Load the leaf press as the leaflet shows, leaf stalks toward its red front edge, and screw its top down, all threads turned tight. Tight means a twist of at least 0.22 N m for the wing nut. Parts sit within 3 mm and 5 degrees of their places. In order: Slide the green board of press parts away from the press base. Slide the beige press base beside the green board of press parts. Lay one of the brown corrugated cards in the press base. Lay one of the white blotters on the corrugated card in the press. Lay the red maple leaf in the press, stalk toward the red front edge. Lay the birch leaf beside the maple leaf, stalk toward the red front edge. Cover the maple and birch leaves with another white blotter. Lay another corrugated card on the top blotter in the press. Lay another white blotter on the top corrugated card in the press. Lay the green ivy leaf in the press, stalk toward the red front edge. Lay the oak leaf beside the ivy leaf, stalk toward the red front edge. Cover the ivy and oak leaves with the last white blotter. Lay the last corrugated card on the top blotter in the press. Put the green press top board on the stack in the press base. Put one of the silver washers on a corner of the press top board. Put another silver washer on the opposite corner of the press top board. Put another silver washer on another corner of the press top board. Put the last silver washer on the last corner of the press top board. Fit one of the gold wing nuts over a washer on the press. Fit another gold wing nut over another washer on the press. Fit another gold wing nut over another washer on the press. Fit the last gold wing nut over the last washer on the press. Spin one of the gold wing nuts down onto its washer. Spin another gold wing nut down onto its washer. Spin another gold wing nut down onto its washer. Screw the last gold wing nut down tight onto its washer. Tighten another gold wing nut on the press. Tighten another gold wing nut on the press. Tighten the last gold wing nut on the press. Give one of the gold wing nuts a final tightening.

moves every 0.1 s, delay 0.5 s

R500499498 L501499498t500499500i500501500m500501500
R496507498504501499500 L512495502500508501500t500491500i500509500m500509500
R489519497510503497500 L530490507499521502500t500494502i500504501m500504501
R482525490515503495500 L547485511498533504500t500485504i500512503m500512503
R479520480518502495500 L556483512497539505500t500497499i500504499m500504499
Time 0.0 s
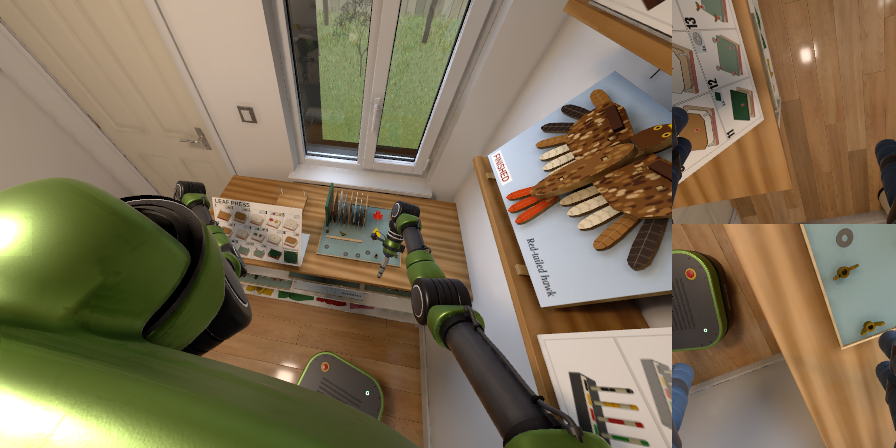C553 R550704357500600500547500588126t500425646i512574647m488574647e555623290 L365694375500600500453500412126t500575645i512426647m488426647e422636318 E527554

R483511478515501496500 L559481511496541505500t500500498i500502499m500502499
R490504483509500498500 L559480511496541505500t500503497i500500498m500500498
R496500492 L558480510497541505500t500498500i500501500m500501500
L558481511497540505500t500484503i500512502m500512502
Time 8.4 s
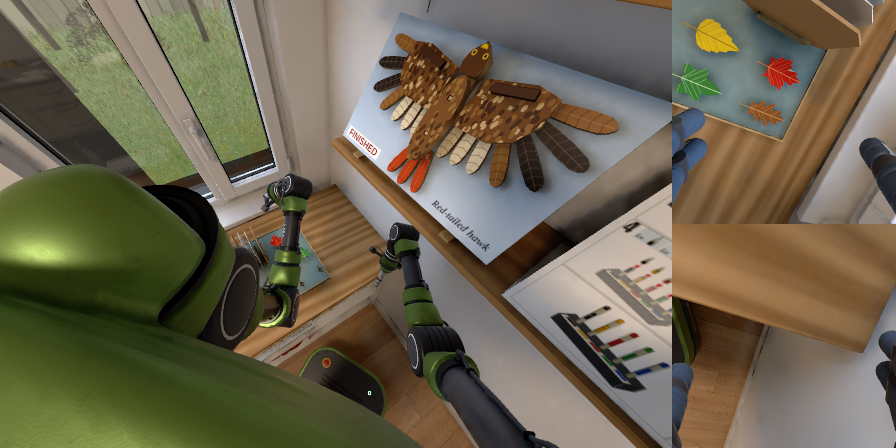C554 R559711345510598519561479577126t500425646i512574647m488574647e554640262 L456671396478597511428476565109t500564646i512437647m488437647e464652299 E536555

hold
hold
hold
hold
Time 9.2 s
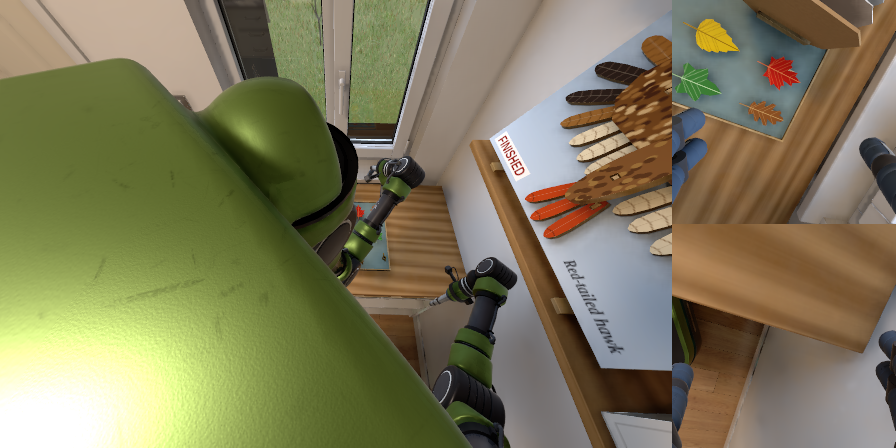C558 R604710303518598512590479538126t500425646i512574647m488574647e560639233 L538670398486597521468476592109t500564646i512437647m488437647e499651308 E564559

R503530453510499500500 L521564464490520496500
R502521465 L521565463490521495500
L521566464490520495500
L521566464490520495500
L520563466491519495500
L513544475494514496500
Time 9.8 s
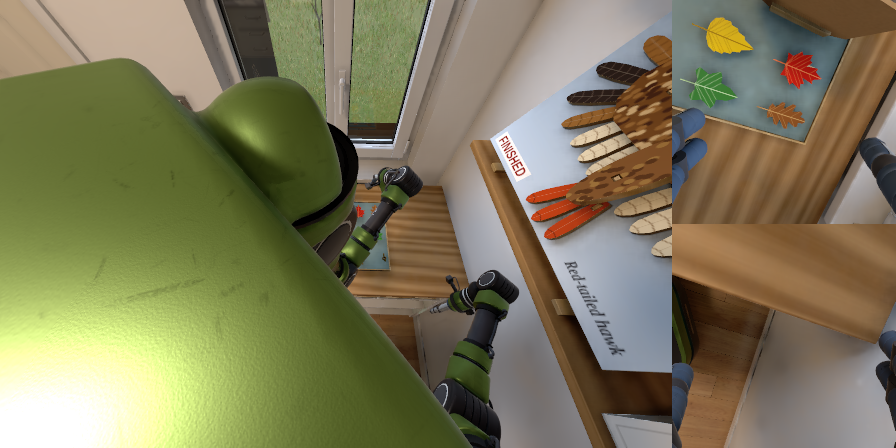C558 R605718291517596520589476538126t500425646i512574647m488574647e556646221 L543687389491599514485485598109t500564646i512437647m488437647e494653302 E564559

L507523486497507497500
L501506494499502498500
L500500498
hold
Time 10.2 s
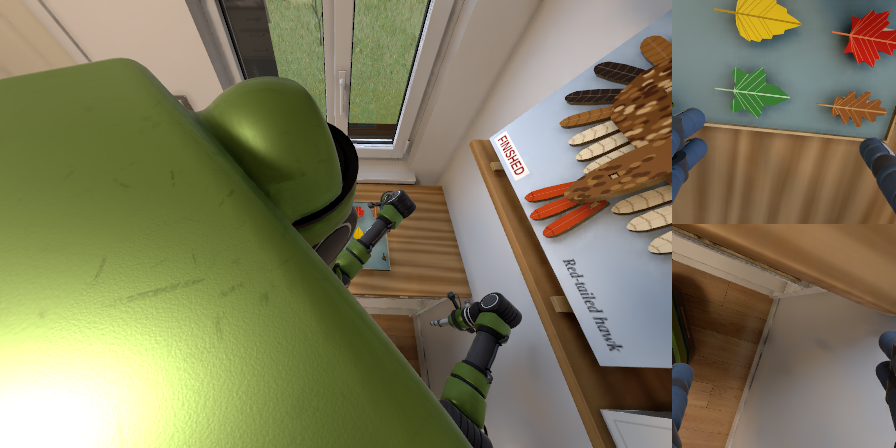C558 R605721287517596523589475537126t500425646i512574647m488574647e554648217 L550709378497600504507497600109t500564646i512437647m488437647e490654297 E564559

hold
hold
hold
R500500500 L499499500
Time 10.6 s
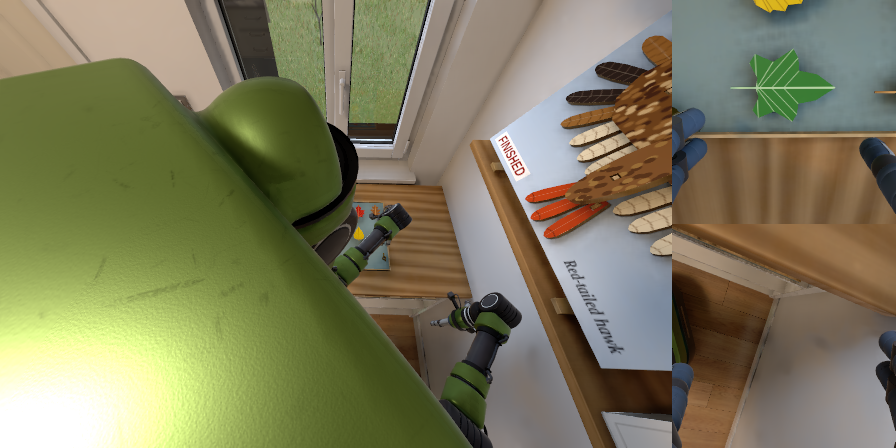C558 R605721287517596523589475537126t500425646i512574647m488574647e554648217 L552715374500600501513499599109t500564646i512437647m488437647e488654296 E564559

hold
hold
L500499500
hold
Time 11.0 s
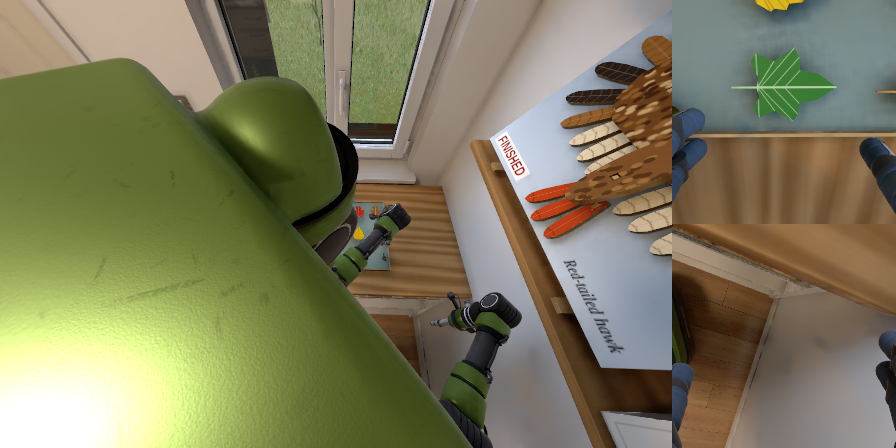C558 R605721287517596523589475537126t500425646i512574647m488574647e554648217 L552715374500600501513499599109t500564646i512437647m488437647e488654295 E564559

hold
hold
L500507498
L501515498
L501524498
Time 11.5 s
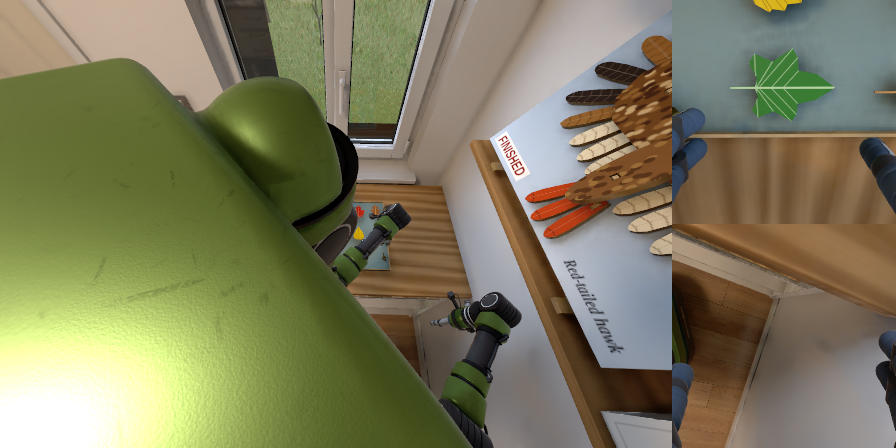C558 R605721287517596523589475537126t500425646i512574647m488574647e554647218 L552715375500600501513499599109t500564646i512437647m488437647e489654296 E564559

L501526499
L500525499
L499519499
L499511499
hold
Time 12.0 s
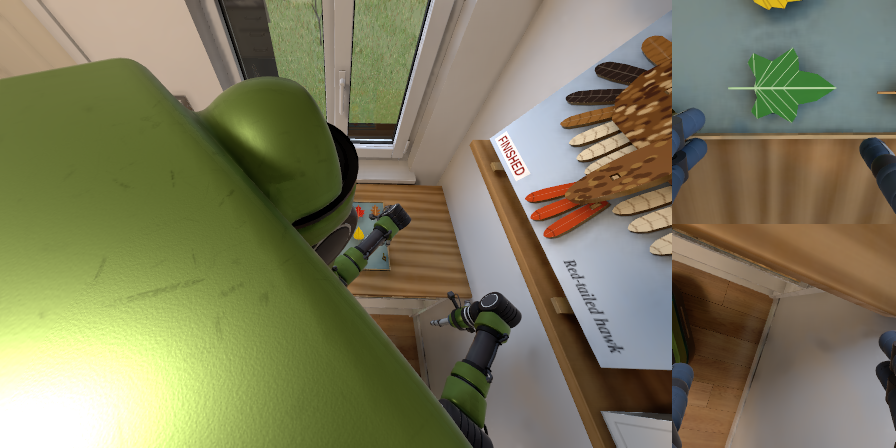C558 R605721287517596523589475537126t500425646i512574647m488574647e554647218 L553719374500600500513499599109t500564646i512437647m488437647e489654296 E564559

hold
Li500501500m500501500
hold
hold
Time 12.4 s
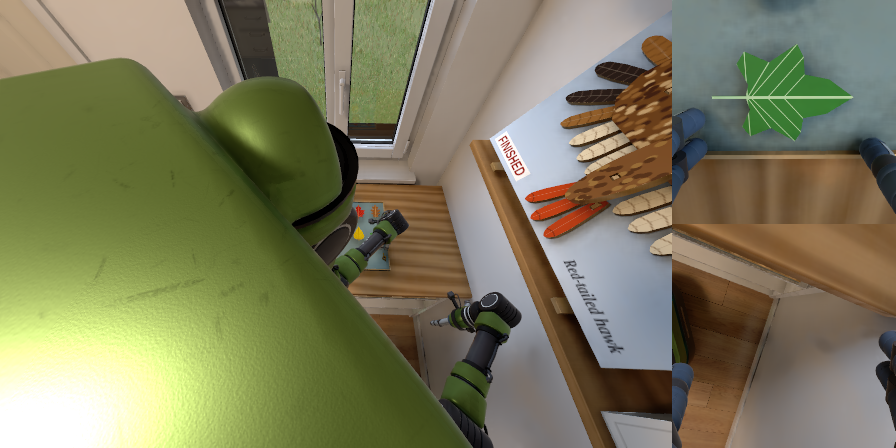C558 R605721287517596523589475537126t500425646i512574647m488574647e554647218 L553726374500600500513500599110t500564646i512436647m488436647e490654297 E564559

L504503496
L509502494i500502501m500502501
L516502492
L522502490
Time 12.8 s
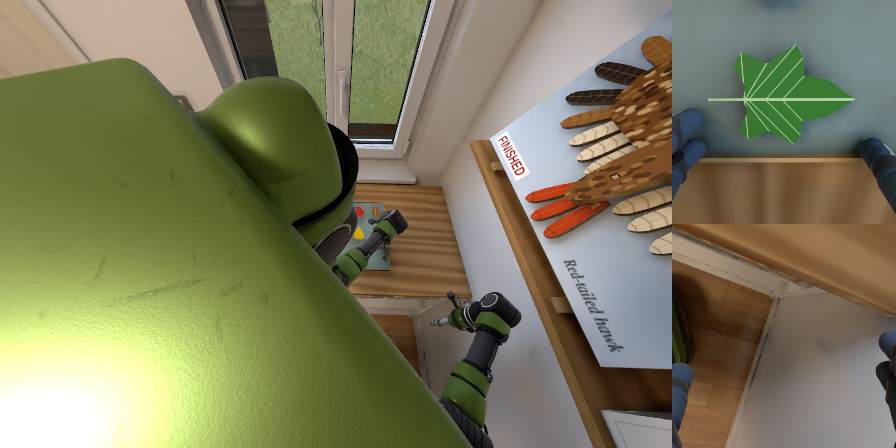C558 R605721287517596523589475537126t500425646i512574647m488574647e555647218 L553726375500600500513500599111t500564646i512436646m488436646e490654298 E564559

R500500499 L528502488501501500500
L532502486
L534502484
L535502483502501499500t500499500
L535502483m500503501
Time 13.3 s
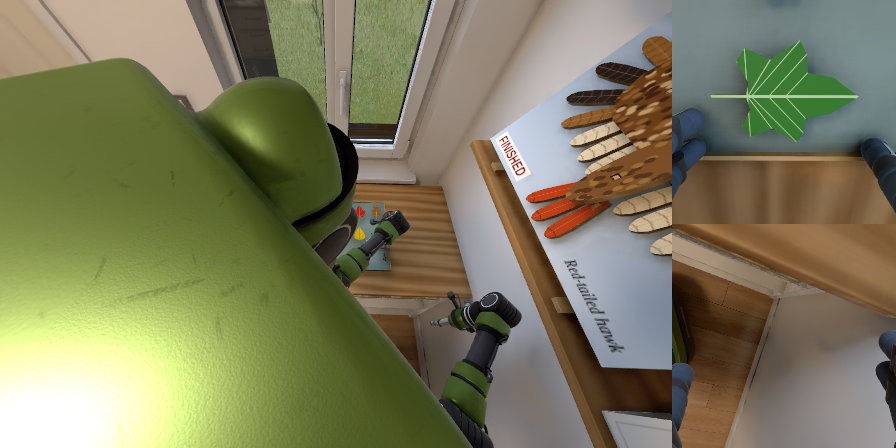C558 R606721287517596523589475537126t500425646i512574647m488574647e555647218 L557726373500600500513500599111t500565645i512436646m488436646e493654299 E564559

L535502484
L536502484501500499500i500502501
L536502484t500499500
L536502483
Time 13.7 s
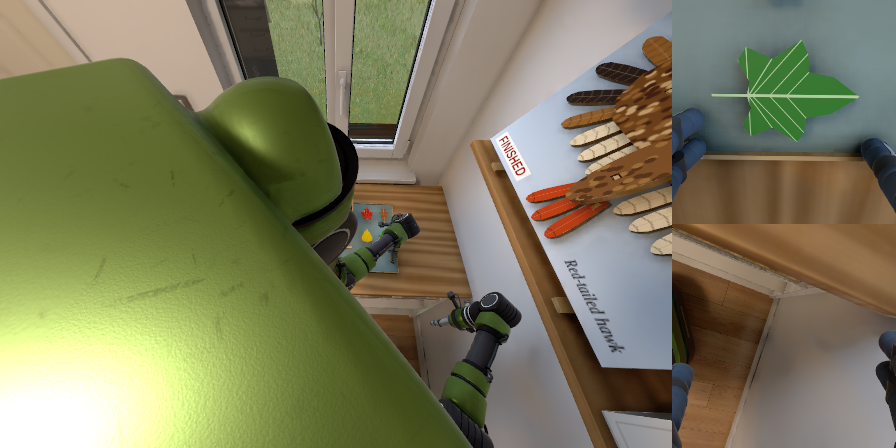C558 R605721287517596523589475537126t500425646i512574647m488574647e555647218 L565726370499600500514501599111t500565645i512437647m488436646e497653301 E564559

L535502483
L535502483502500499500
L535502484i500501500
L535502484t500498501
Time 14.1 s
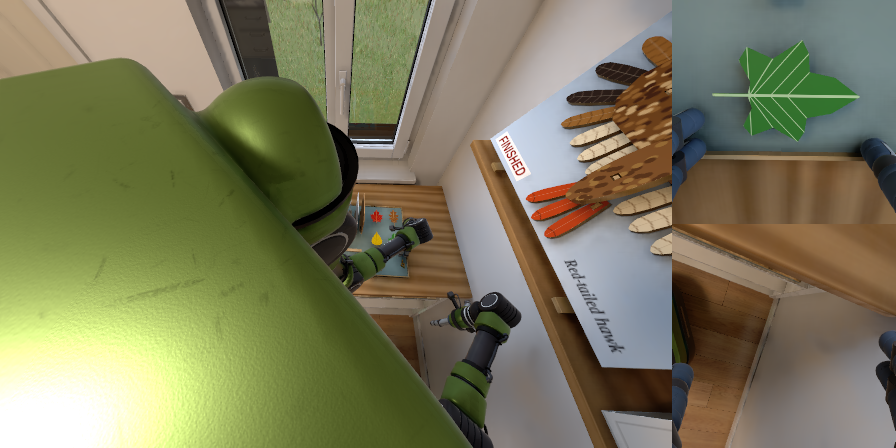C558 R605721287517596523589475537126t500425646i512574647m488574647e555647218 L578726364499600500516501599110t500565645i512437647m488437647e504652303 E564559

L536502484
L536502483501500499500
L535502483
L532502484t500499500
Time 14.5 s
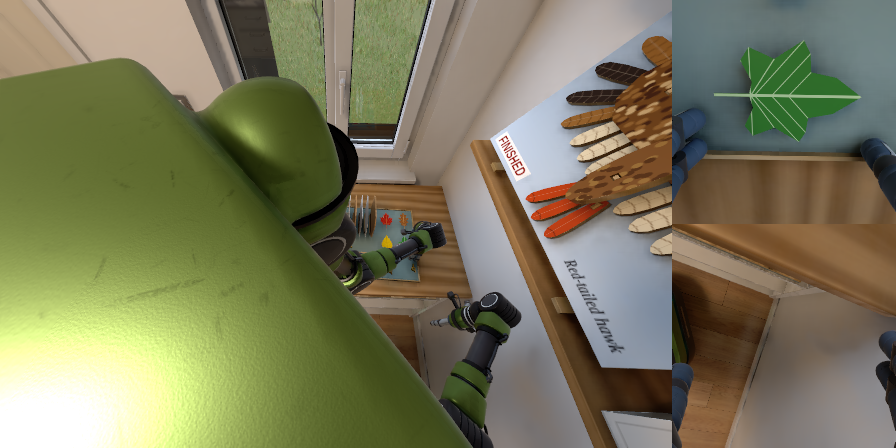C558 R605721287517596523589475537126t500425646i512574647m488574647e555647218 L589726359499600500517501599110t500564645i512438647m488437647e511649305 E564559

L528502486
L522502489i500500501
L516502492i500499500
L510502494
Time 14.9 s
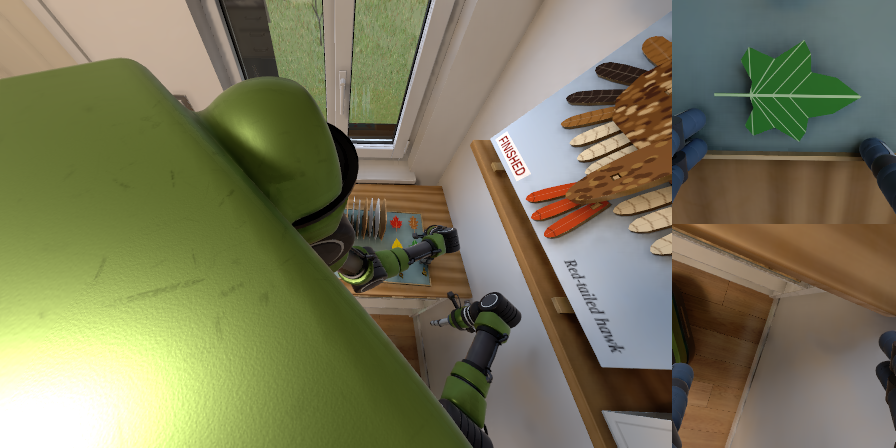C558 R605721287517596523589475537126t500425646i512574647m488574647e555647218 L598726355499600500517501598109t500564646i512438647m488437647e520646306 E564559

Lm500501501
hold
hold
hold
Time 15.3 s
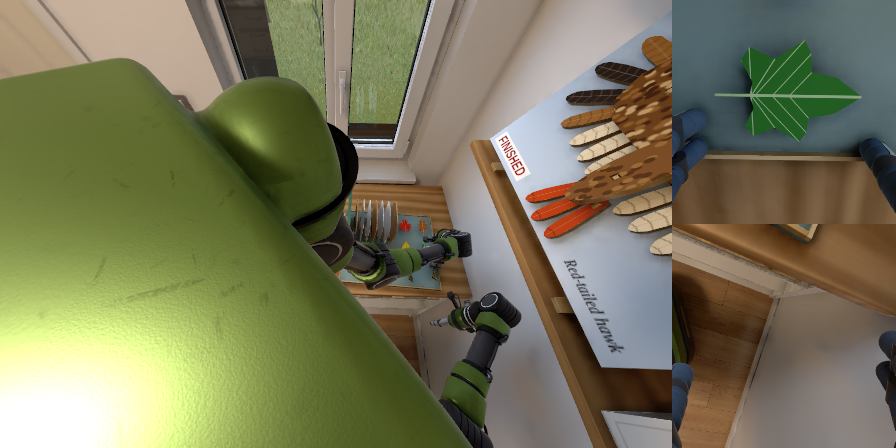C558 R605721287517596523589475537126t500425646i512574647m488574647e555647218 L607726352499600499518501598109t500564645i512438647m488437647e527643307 E564559

Lm500501500
hold
Lt500500501
hold
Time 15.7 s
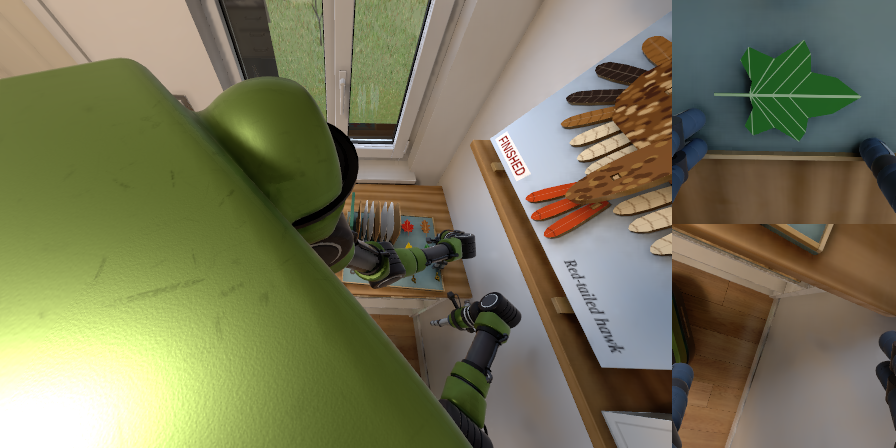C558 R605721287517596523589475537126t500425646i512574647m488574647e555647218 L608726351499600499518501598109t500564645i512437647m488437647e528642307 E564559

hold
hold
Lt500500499
hold
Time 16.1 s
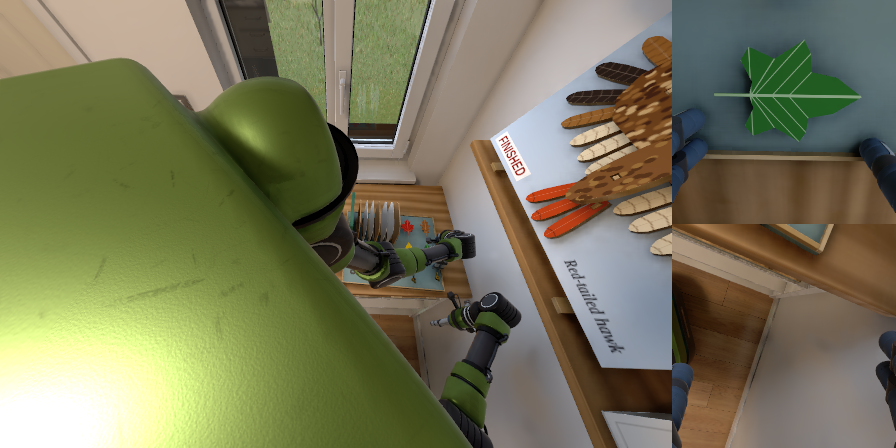C558 R605721287517596523589475537126t500425646i512574647m488574647e555647218 L608726351500600499518501598109t500564645i512437647m488437647e528642307 E564559

hold
L501496498t500504500i500495500m500496501
L500488499t500505500i500494500m500495501
L499473501501498499500t500505500m500494500
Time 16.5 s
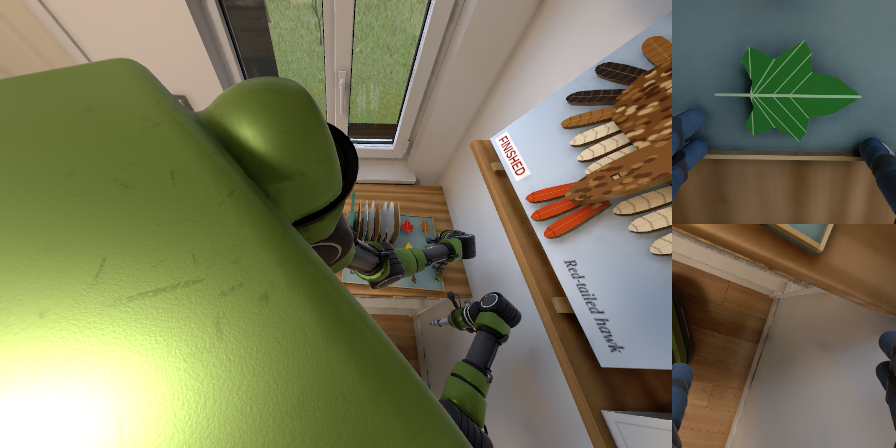C558 R605721287517596523589475537126t500425646i512574647m488574647e555647218 L608726351500600500518500598110t500564646i512437647m488437647e528642307 E564559

L496460505501495499500t500503500i500499500m500496500
L487457521498484499500t500500501i500501500m500499499
L478461539496473499500t500499500m500501499
L471468556494467499500i500501500
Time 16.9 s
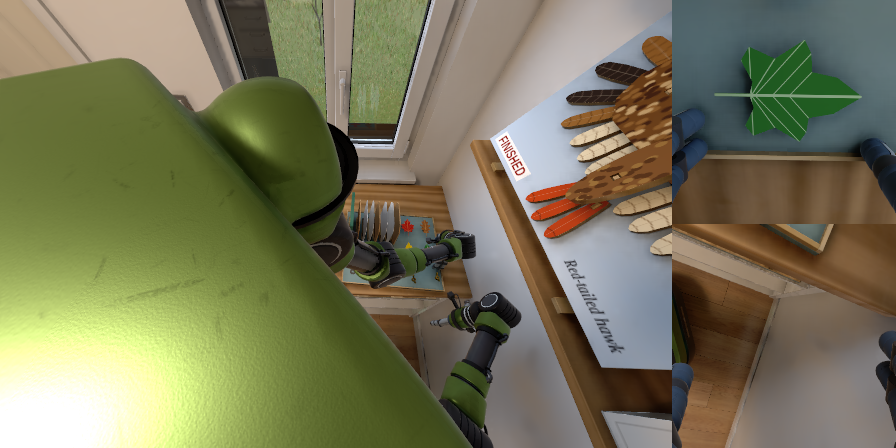C558 R605721287517596523589475537126t500425646i512574647m488574647e555647218 L608726351500600499518501598113t500566645i512435647m488437647e527643306 E564559

L467473565495467499500m500501500
L463476567495470499500
L461478567496471499500
L459479566497473499500
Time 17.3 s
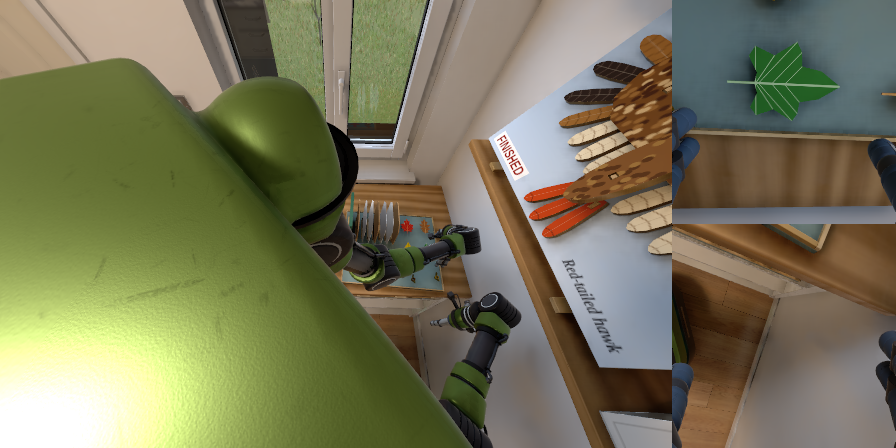C558 R605721287517596523589475537126t500425646i512574647m488574647e554648218 L605714355501600499508501600120t500569646i512432647m488432647e524644308 E564559

L458479565497473498500
L456480564497474498500
L453481562497475498500
L450481560498476498500
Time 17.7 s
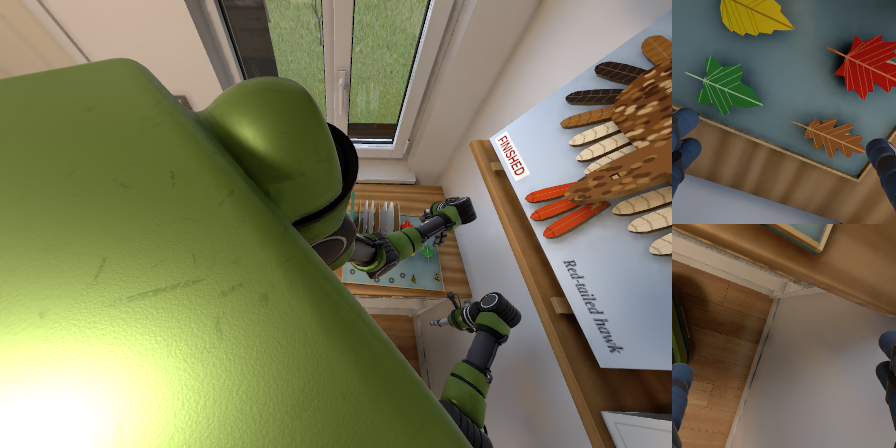C558 R605721287517596523589475537126t500425646i512574647m488574647e554647217 L595705375504600493471507595118t500568645i512433647m488433647e524641318 E564559

L447483556498477499500
L441485550498478499500
L435487543498480500500
L429490534498482501500
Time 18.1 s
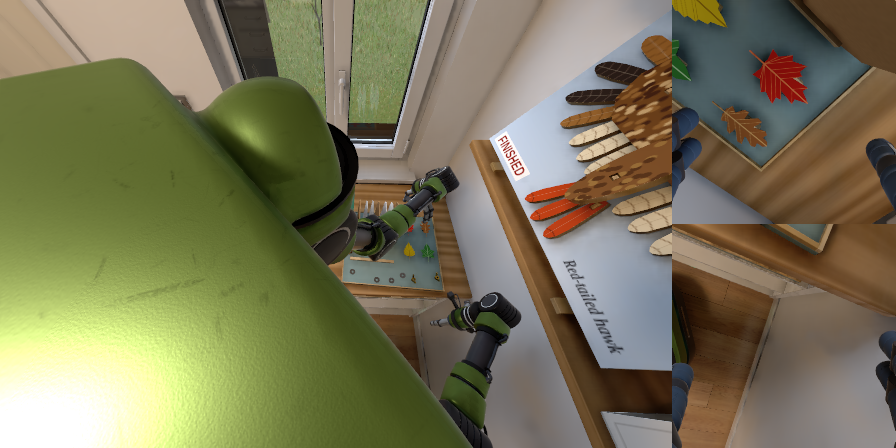C558 R605721287517596523589475537126t500425646i512574647m488574647e554648217 L582698398509599491443512581118t500568645i512433647m488433647e523636330 E564559

L425493525498484502500
L422497516498486503500
L421499509499488503500
L421501504499490504500
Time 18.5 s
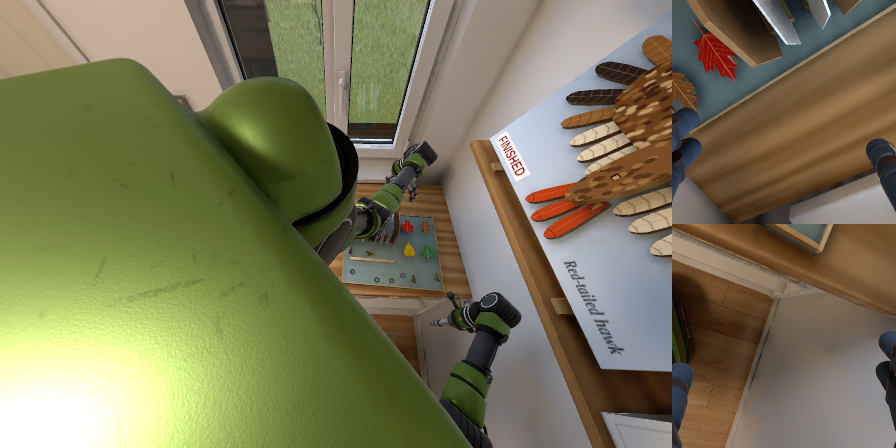C558 R605721287517596523589475537126t500425646i512574647m488574647e554648217 L564693417513599491424516563118t500568645i512433647m488433647e518632341 E564559

L420502501499490504500
L420502498499491504500
L420502496499491504500
L420503494499492504500
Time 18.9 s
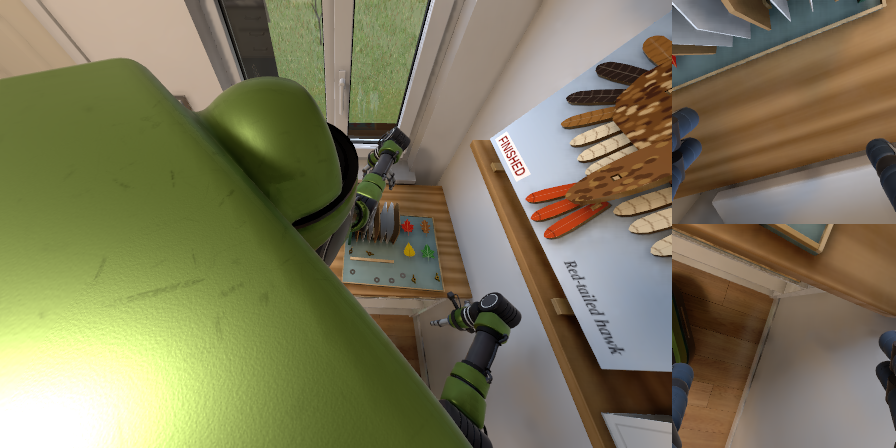C558 R605721287517596523589475537126t500425646i512574647m488574647e554648217 L539692426513599491413516548118t500568645i512433647m488433647e508634344 E564559

L420503494499492505500
L420504492500492505500
L421503492500492504500
L421504490500493504500
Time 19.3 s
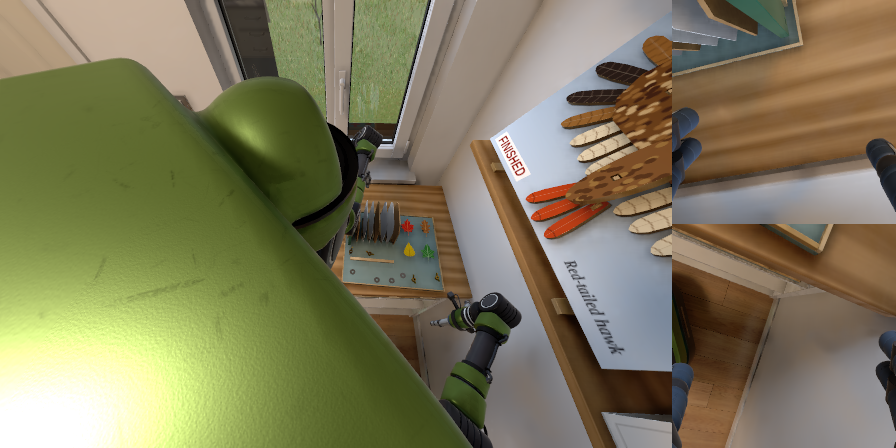C558 R605721287517596523589475537126t500425646i512574647m488574647e554647217 L513692427510599491408513537118t500568645i512433647m488433647e498638342 E564559

L421504490501493504500
L421505489501493504500
L421506489501493504500
L421508488501493504500
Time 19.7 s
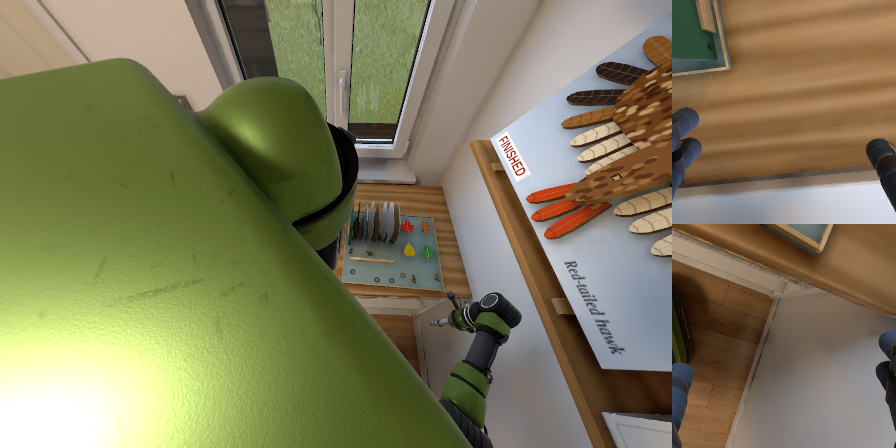C558 R605721287517596523589475537126t500425646i512574647m488574647e554647217 L486694426507599491404509528118t500568645i512433647m488433647e489641339 E564559

L421510487502493504500
L422512486503493503500
L422514485503494503500
L423518485503494502500
